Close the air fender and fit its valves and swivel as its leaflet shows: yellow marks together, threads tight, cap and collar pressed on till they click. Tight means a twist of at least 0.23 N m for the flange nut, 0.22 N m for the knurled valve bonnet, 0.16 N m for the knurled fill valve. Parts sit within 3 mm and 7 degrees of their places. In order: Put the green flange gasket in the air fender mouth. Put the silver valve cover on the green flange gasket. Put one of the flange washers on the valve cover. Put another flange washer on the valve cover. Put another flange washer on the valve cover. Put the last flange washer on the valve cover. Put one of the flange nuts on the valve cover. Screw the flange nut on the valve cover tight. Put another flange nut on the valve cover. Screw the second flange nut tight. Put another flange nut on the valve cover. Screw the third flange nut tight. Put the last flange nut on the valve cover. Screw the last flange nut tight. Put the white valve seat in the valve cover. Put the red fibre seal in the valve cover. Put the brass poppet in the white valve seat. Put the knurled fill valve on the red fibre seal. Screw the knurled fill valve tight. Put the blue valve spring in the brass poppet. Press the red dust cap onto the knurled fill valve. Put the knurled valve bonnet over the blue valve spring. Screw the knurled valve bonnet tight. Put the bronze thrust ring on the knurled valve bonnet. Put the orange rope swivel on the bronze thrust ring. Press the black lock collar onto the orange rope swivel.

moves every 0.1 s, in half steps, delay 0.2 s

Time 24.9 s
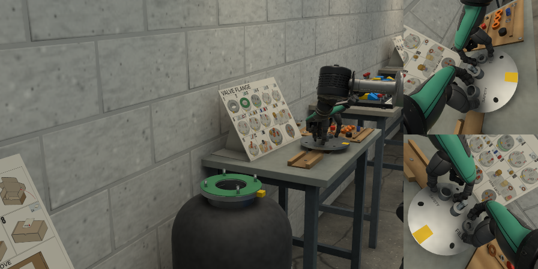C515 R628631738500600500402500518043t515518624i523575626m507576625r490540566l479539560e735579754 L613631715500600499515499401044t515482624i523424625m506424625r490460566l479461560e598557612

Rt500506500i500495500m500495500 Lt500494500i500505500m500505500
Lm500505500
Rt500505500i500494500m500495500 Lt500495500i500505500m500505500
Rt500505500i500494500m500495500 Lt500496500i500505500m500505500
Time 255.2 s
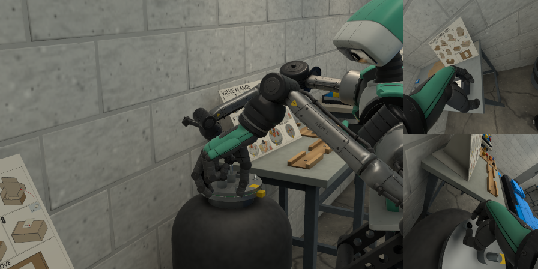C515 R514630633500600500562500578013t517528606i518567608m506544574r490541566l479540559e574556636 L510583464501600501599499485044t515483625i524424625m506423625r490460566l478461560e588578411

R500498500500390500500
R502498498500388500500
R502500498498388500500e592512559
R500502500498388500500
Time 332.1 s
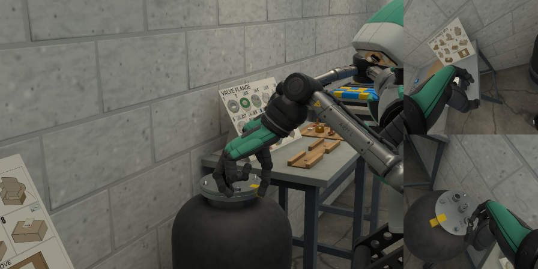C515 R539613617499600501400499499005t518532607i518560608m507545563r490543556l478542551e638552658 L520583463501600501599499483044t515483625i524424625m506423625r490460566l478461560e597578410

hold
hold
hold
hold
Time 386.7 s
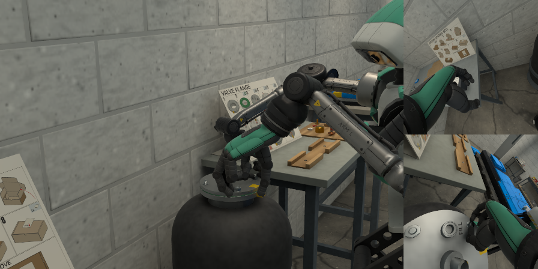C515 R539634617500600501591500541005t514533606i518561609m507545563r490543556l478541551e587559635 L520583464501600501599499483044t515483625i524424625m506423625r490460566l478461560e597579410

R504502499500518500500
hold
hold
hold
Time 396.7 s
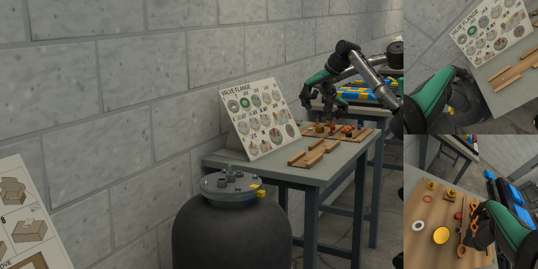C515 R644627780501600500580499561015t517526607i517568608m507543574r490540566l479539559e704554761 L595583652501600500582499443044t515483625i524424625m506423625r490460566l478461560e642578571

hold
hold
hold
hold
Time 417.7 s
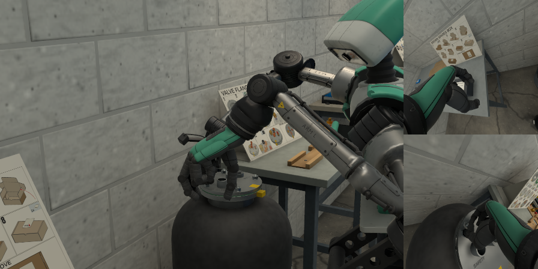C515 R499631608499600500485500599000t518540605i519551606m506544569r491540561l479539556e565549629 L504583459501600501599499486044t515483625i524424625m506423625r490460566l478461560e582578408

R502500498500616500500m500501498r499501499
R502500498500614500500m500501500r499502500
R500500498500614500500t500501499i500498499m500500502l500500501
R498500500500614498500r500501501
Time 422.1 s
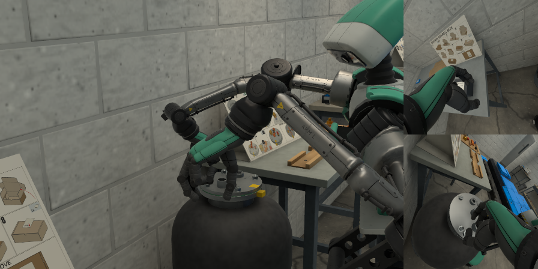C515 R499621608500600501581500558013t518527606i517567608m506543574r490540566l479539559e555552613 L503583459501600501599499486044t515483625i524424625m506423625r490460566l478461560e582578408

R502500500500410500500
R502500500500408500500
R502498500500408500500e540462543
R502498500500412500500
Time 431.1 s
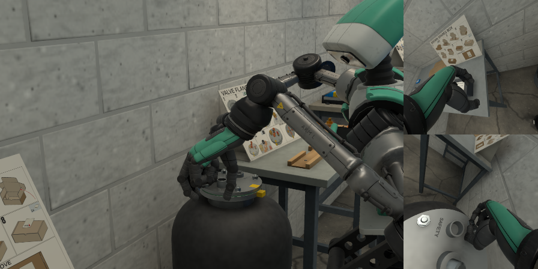C515 R499635603500600500425500434004t518535606i518563607m506544569r490540561l479540555e587552648 L503583459501600501599499486044t515483625i524424625m506423625r490460566l478461560e582579408

R500480500t500505498m500500497l500501498
R500472500i501495498r499501498
R500466500m500501498l500501499
R500470500
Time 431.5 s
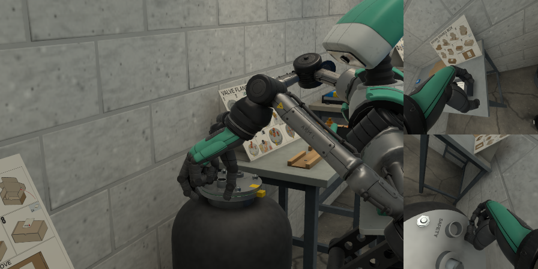C515 R499633603500600500425500434004t518535606i518563607m506544565r491540558l479540553e587551648 L503583459501600501599499486044t515483625i524424625m506423625r490460566l478461560e582579408

R500478500r500501499l500501499
R502488500
R500494500
R500496500r500502499
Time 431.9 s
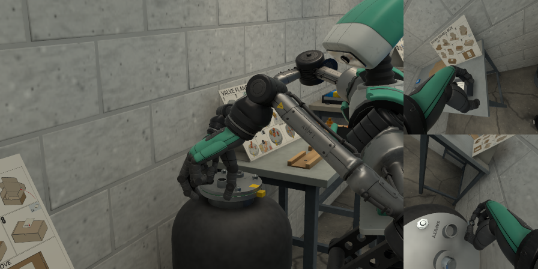C515 R499627603500600500425500434004t518535606i518563607m506545563r490541557l478541552e589549649 L503583459501600501599499486044t515483625i524424625m506423625r490460566l478461560e582579408

hold
hold
hold
hold
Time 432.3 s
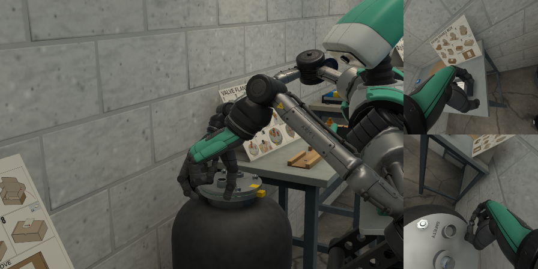C515 R499626603500600500425500434004t518535606i518563607m506545563r490543556l478542551e589549649 L503583459501600501599499486044t515483625i524424625m506423625r490460566l478461560e582579408

R500500502500472500500
R499500504500442500500
R497500504498422500500
R497500504498416500500
R498500502498412500500
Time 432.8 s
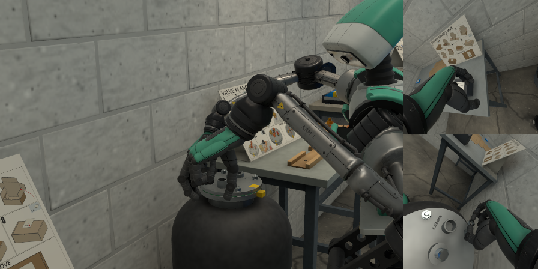C515 R499626603500600501444500417004t518535606i518563607m506545563r490543556l478542551e587553649 L503583459501600501599499486044t515483625i524424625m506423625r490460566l478461560e582579408

R498500502500408500500
R498500502500402500500e422518431
R497500504500398500500
R498500502500394500500
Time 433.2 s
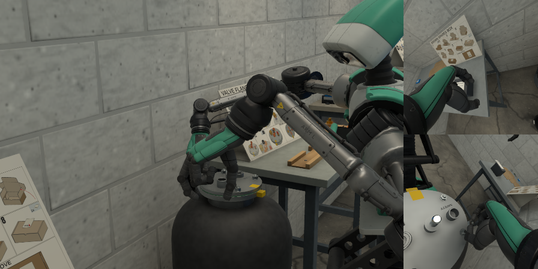C515 R499626604500600500505500400004t518535606i518563607m506545563r490543556l478542551e576561642 L503583459501600501599499486044t515483625i524424625m506423625r490460566l478461560e582579408

R498502502502392500500
R498500502502390500500
R500498502502388498500
R502498502504386499500
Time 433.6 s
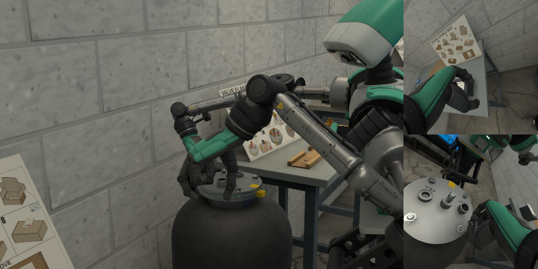C515 R498627604499600498572499431004t518535606i518563607m506545563r490543556l478542551e560564624 L503583459501600501599499486044t515483625i524424625m506423625r490460566l478461560e582578408

R501498504504384501500
R501498506504384501500e496464487
R501498506504386501500
R501498506504388501500
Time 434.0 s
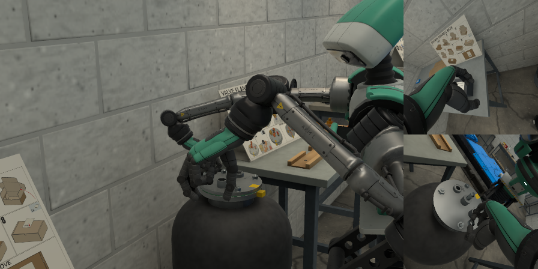C515 R499627605501600498600499505004t518535606i518563607m506545563r490543556l478542551e553564610 L503583459501600501599499486044t515483625i524424625m506423625r490460566l478461560e582578408

R501500504502390500500
R501498504500394500500
R503498507500396500500
R503498507500400500500
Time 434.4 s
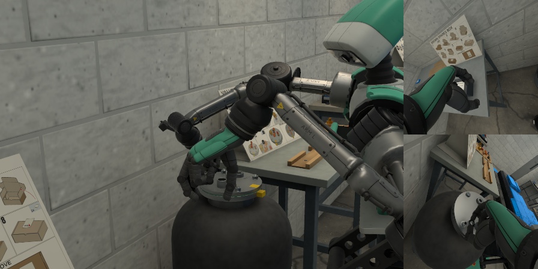C515 R499627606501600501566499575004t518535606i518563607m506545563r490543556l478542551e555555614 L503583459501600501599499486044t515483625i524424625m506423625r490460566l478461560e582578408

R503500505500406500500
R501500504498410500500e540464547
R503500505498414500500
R503498505500420502500
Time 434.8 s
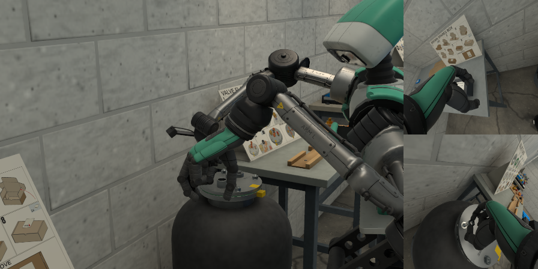C515 R499627607501600501502499600004t518535606i518563607m506545563r490543556l478542551e562546623 L503583459501600501599499486044t515483625i524424625m506423625r490460566l478461560e582578408

R503500505500430502500
R502506502500456500500
R500512500e507514514
R498512500e502520511
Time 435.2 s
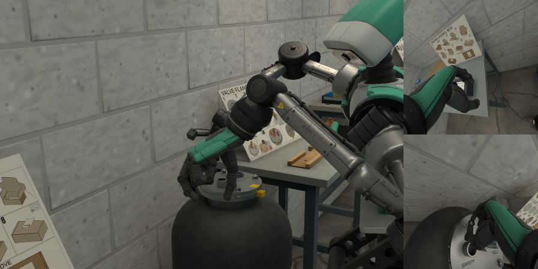C515 R499627608500600501450499586004t518535606i518563607m506545563r490543556l478542551e571541633 L503583459501600501599499486044t515483625i524424625m506423625r490460566l478461560e582578408

R500508500e500518508
R500502500
R502502500
hold
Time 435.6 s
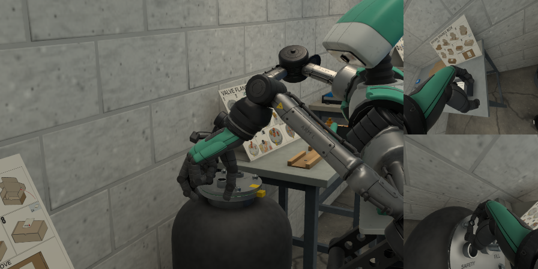C515 R499629607500600501447499585004t518535606i518563607m506545563r490543556l478542551e572544635 L503583459501600501599499486044t515483625i524424625m506423625r490460566l478461560e582578408

hold
hold
R500506500498500502500
R500510500
R500512500
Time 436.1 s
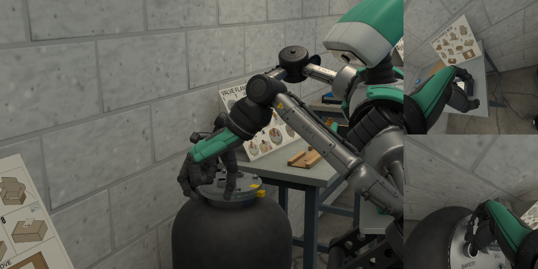C515 R499629607500600501448499585004t518535606i518563607m506545563r490543556l478542551e572545635 L503583459501600501599499486044t515483625i524424625m506423625r490460566l478461560e582578408

R498510498
R500510498
R500508500
R500506500
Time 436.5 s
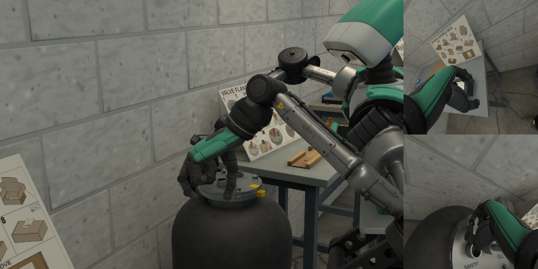C515 R499632607500600500448500585004t518535606i518563607m506545563r490543556l478542551e571546635 L503583459501600501599499486044t515483625i524424625m506423625r490460566l478461560e582578408

hold
hold
hold
R500498500500542500500t501507497i501492496
R498498500500586500500
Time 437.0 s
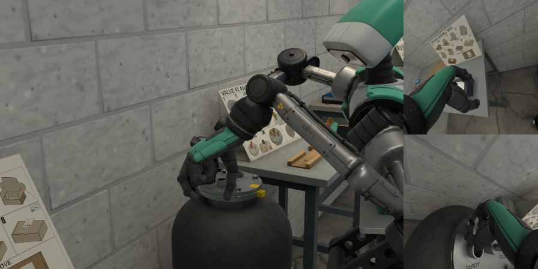C515 R499633607500600500448500585004t518535606i518563607m506545563r490543556l478542551e571546635 L503583459501600501599499486044t515483625i524424625m506423625r490460566l478461560e582578408

R496500497500606500500t501508496
R496500497500606500500
R498500498500606500500
R498500500500606500500
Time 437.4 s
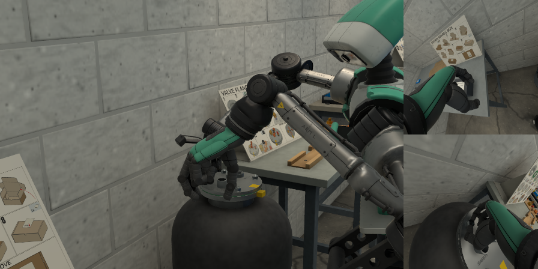C515 R499633607499600500493500600004t518535606i518563607m506545563r490543556l478542551e564550628 L503583459501600501599499486044t515483625i524424625m506423625r490460566l478461560e582578408

R498500500500606498500
R498500500500606498500
R498500502502606500500
R498500502502606500500
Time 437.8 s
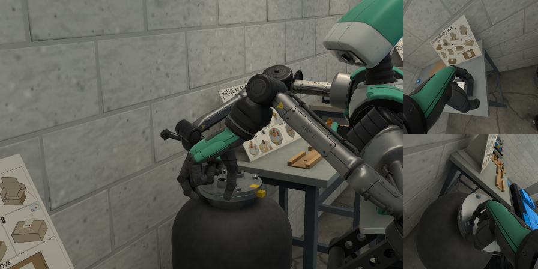C515 R498633607499600500563500577004t518535606i518563607m506545563r490543556l478542551e556559617 L503583459501600501599499486044t515483625i524424625m506423625r490460566l478461560e582578408

R497500504500606500500
R499500504500606500500
R499500504500606500500
R499500504500604500500
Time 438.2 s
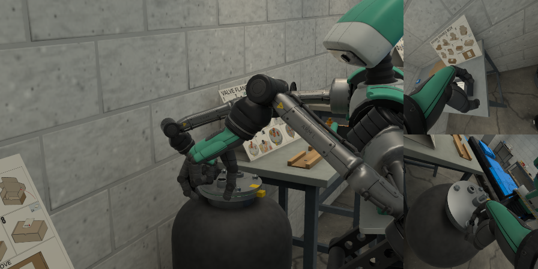C515 R498633607500600501599500512004t518535606i518563607m506545563r490543556l478542551e552568609 L503583459501600501599499486044t515483625i524424625m506423625r490460566l478461560e582578408

R499500506500604502500
R501500506500606502500
R503498507500608502500e564488617
R503498505500606500500
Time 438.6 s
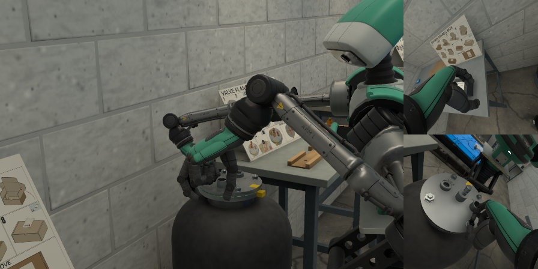C515 R498633607501600501580500441004t518535606i518563607m506545563r490543556l478542551e555571614 L503583459501600501599499486044t515483625i524424625m506423625r490460566l478461560e582578408

R503498505500606500500
R504500503500606502500
R504498503499606504500
R505496503499600504500
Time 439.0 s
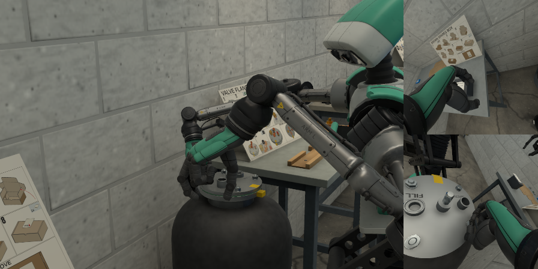C515 R498633608502600501517501401004t518535606i518563607m506545563r490543556l478542551e569569636 L503583459501600501599499486044t515483625i524424625m506423625r490460566l478461560e582578408

R504494501500564502500
R502494500500526502500
R502496500
R502496500
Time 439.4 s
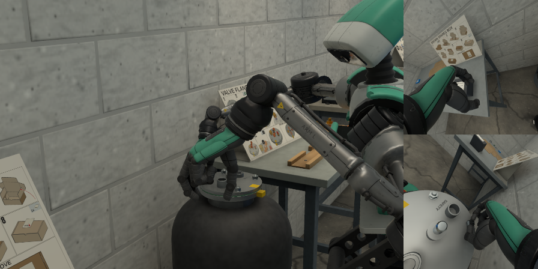C515 R498633608502600500454501411004t518535606i518563607m506545563r490543556l478542551e585566648 L503583459501600501599499486044t515483625i524424625m506423625r490460566l478461560e582578408

hold
hold
hold
R502502500t500507497i502490495
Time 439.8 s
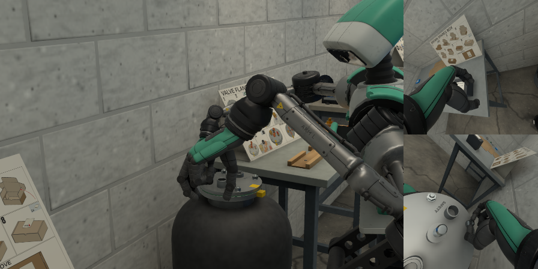C515 R498632608501600500452500412004t518536606i518563607m506545563r490543556l478542551e586565649 L503583459501600501599499486044t515483625i524424625m506423625r490460566l478461560e582578408

R502506500
R502508500
R500508500
R500506500
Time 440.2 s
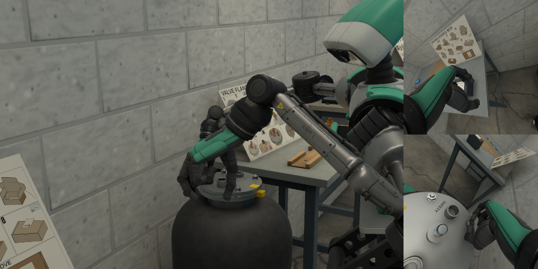C515 R498633608501600500452500412004t518535606i518563607m506545563r490543556l478542551e586566648 L503583459501600501599499486044t515483625i524424625m506423625r490460566l478461560e582578408

hold
hold
hold
R502500500
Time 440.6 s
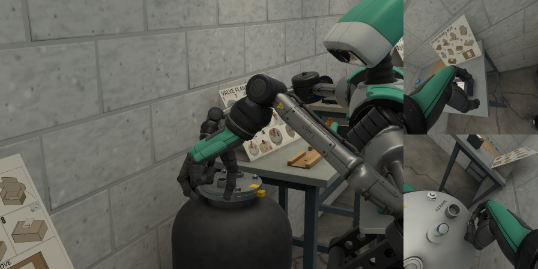C515 R498634608501600500452500412004t518535606i518563607m506545563r490543556l478542551e586566648 L503583459501600501599499486044t515483625i524424625m506423625r490460566l478461560e582578408

hold
R502502500
hold
hold
hold
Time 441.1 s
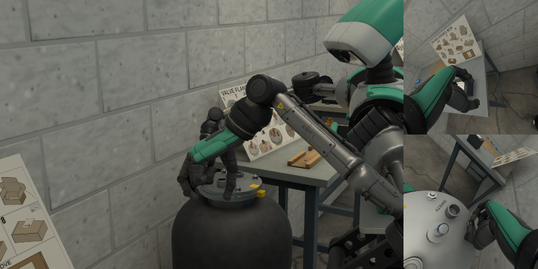C515 R498634608501600500452500412004t518535606i518563607m506545563r490543556l478542551e586566648 L503583459501600501599499486044t515483625i524424625m506423625r490460566l478461560e582578408

Rt500504499i501495498
Rt501500500i500499500
Rt500499500i500501500
Rt500498500i500502500
Rt500497501i500502500
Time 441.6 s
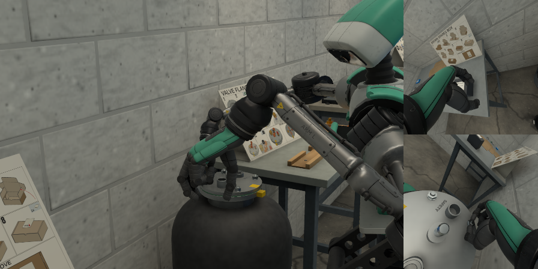C515 R499634608501600500452500412004t518535607i518563608m506545563r490543556l478542551e586566648 L503583459501600501599499486044t515483625i524424625m506423625r490460566l478461560e582578408

Rt500498500i500502500
hold
Rt500497500m500499503r500498502l500499502
Rt500497500m500499507r500499504l500499503
Rt500497500i500499500m500498507r500497504l501497504
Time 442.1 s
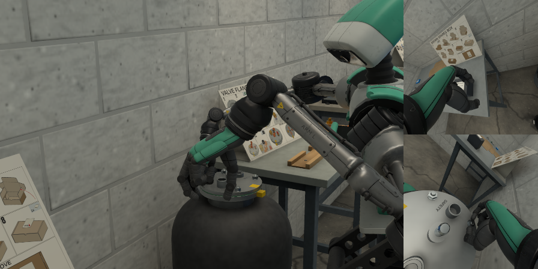C515 R499634608501600500452500412008t518532607i518566608m506545563r490543556l478542551e586566648 L503583459501600501599499486044t515483625i524424625m506423625r490460566l478461560e582578408

R498498500t500498500m500500506r500499506l501499505
Rm500500505r500500504l500500503
R496498499r500500504l500500503
R496500499
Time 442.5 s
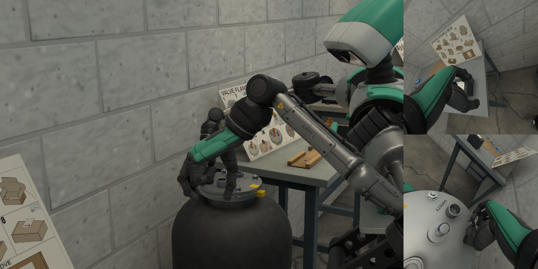C515 R499634608501600500452500412010t518529607i518566608m506543570r490540561l479539555e586566648 L503583459501600501599499486044t515483625i524424625m506423625r490460566l478461560e582578408

R496500499r500500502l501499502
Rr500500502
Rl500500501
hold
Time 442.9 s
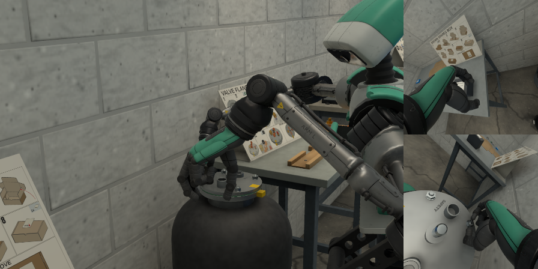C515 R498634608501600500452500412011t518528607i518566608m506543574r490540565l479539558e585566648 L503583459501600501599499486044t515483625i524424625m506423625r490460566l478461560e582578408

hold
Rt499505500i500495500
hold
Rt500505500i501495500
Ri500499500
Rt500499499i500498499r500500499
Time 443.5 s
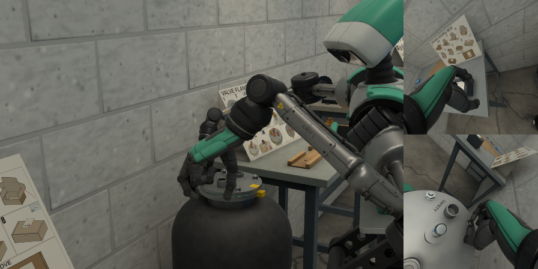C515 R498634608501600500452500412006t517531607i518562608m506543574r490540566l479539559e585566648 L503583459501600501599499486044t515483625i524424625m506423625r490460566l478461560e582578408

Rt501501498i501496498m500500498r500500497l500501498
Ri501495497m500500497l501500497
Rt501504498i501494498m500500497r500500497l501501497
Rm500500497r500500497l501501498
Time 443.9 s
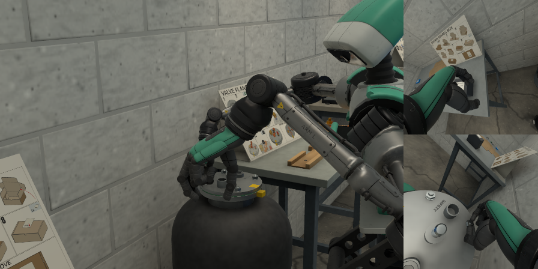C515 R498634608501600500452500412006t517532606i518561608m507543573r490540565l478539559e585566648 L503583459501600501599499486044t515483625i524424625m506423625r490460566l478461560e582578408

Rt500504499m500500497r500500497l501500498
Rm500500497r500500497l500500498
R502496500m500500497r500500497l500500498
R502490500m500500497l500500498
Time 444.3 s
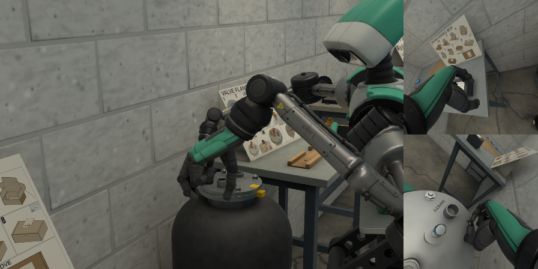C515 R498634608501600500452500412004t518532606i518560608m507543569r490540561l479540556e585566648 L503583459501600501599499486044t515483625i524424625m506423625r490460566l478461560e582578408

R502484500m500500497r500501497l500501498
R500480500
R500476500m500501498l500501498
R502472500r499501499
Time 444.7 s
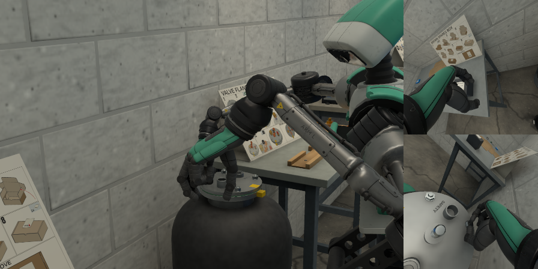C515 R498633608501600500452500412004t518533606i518561608m507543565r491540558l479540553e585566648 L503583459501600501599499486044t515483625i524424625m506423625r490460566l478461560e582578408

R500462500
R500448500
R500442498i501495497m500501499r500502499l500501500
R500444500
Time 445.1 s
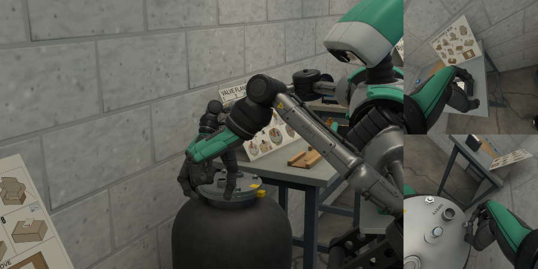C515 R498627608501600500452500412005t518533606i518560608m507544564r490542557l478541551e586564649 L503583459501600501599499486044t515483625i524424625m506423625r490460566l478461560e582578408

R500454500
R500468500
R500482500
R500490500
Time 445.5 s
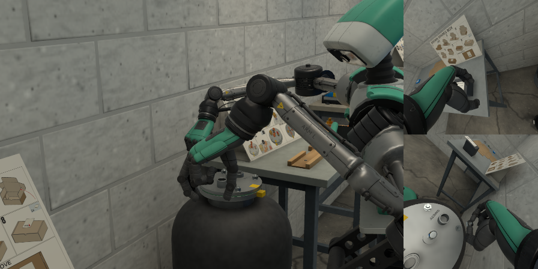C515 R498616608501600500452500412005t518532606i518560608m507545563r490543556l478542551e587560649 L503583459501600501599499486044t515483625i524424625m506423625r490460566l478461560e582578408

R500494500
hold
R500498500
hold
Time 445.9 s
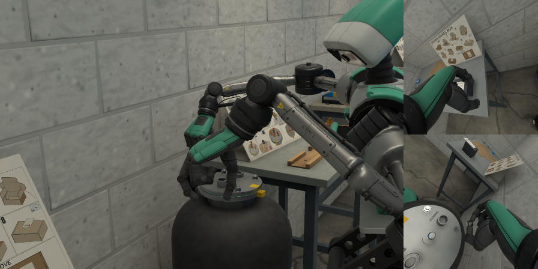C515 R498613608501600500452500412005t518532606i518560608m507545563r490543556l478542551e587559649 L503583459501600501599499486044t515483625i524424625m506423625r490460566l478461560e582578408

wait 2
B499498498
B497493493
B494486486
B490479479
